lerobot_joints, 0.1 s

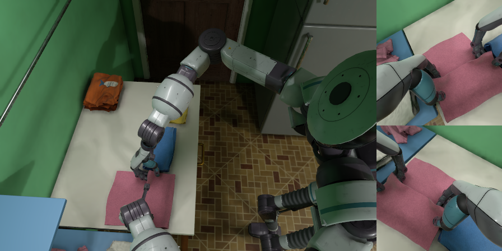R joints 120 40 -111 102 79 -55 65, 705 -78 821, -41 16 -90, 91 10 -40, 32, tips 22 32 153, 30 84 155, 6 84 155. L joints 104 45 -88 102 73 -68 57, 705 111 824, -42 -16 -89, -91 11 41, 32, tips 21 -32 153, 30 -84 155, 6 -84 154. Torso joints 417. Base. Camera 519 466 1963, 3 -59 -81, -100 -7 1
{"right_j1.pos": 120.5, "right_j2.pos": 40.1, "right_j3.pos": -111.1, "right_j4.pos": 101.7, "right_j5.pos": 79.4, "right_j6.pos": -54.7, "right_j7.pos": 65.4, "right_grip.pos": 27, "right_thumb_x.pos": 21.6, "right_thumb_y.pos": 31.6, "right_thumb_z.pos": 153.5, "right_index_x.pos": 29.8, "right_index_y.pos": 84.2, "right_index_z.pos": 154.9, "right_middle_x.pos": 6.0, "right_middle_y.pos": 83.9, "right_middle_z.pos": 154.7, "left_j1.pos": 103.7, "left_j2.pos": 45.4, "left_j3.pos": -88.2, "left_j4.pos": 101.7, "left_j5.pos": 73.3, "left_j6.pos": -67.6, "left_j7.pos": 57.3, "left_grip.pos": 27, "left_thumb_x.pos": 21.2, "left_thumb_y.pos": -31.8, "left_thumb_z.pos": 153.1, "left_index_x.pos": 29.7, "left_index_y.pos": -84.1, "left_index_z.pos": 154.8, "left_middle_x.pos": 6.1, "left_middle_y.pos": -83.6, "left_middle_z.pos": 154.1, "t1.pos": 417.0, "forward.pos": 0.0, "left.pos": 0.0, "turn_left.pos": 0.0}

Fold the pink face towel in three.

{"right_j1.pos": 120.3, "right_j2.pos": 40.0, "right_j3.pos": -111.1, "right_j4.pos": 101.5, "right_j5.pos": 79.4, "right_j6.pos": -54.7, "right_j7.pos": 65.3, "right_grip.pos": 26, "right_thumb_x.pos": 21.4, "right_thumb_y.pos": 31.3, "right_thumb_z.pos": 153.8, "right_index_x.pos": 29.9, "right_index_y.pos": 84.0, "right_index_z.pos": 155.0, "right_middle_x.pos": 6.0, "right_middle_y.pos": 83.8, "right_middle_z.pos": 154.8, "left_j1.pos": 104.3, "left_j2.pos": 45.3, "left_j3.pos": -89.2, "left_j4.pos": 101.5, "left_j5.pos": 73.7, "left_j6.pos": -67.0, "left_j7.pos": 57.4, "left_grip.pos": 26, "left_thumb_x.pos": 21.1, "left_thumb_y.pos": -31.5, "left_thumb_z.pos": 152.9, "left_index_x.pos": 30.0, "left_index_y.pos": -84.6, "left_index_z.pos": 154.1, "left_middle_x.pos": 6.1, "left_middle_y.pos": -83.7, "left_middle_z.pos": 154.0, "t1.pos": 417.7, "forward.pos": 0.1, "left.pos": 0.0, "turn_left.pos": 0.0}
